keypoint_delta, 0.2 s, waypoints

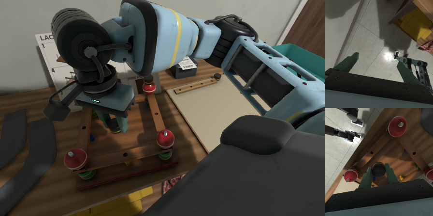R -116 298 221, 0 100 1, -95 0 31, 34. L -536 312 -288, 0 100 0, 78 0 63, 110. Base. Head -39 47. Camera 468, 0 73 68, 100 0 0

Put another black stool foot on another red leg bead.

R434488457466501513530500487 L500499500499500501499500501 B500500500 E500500
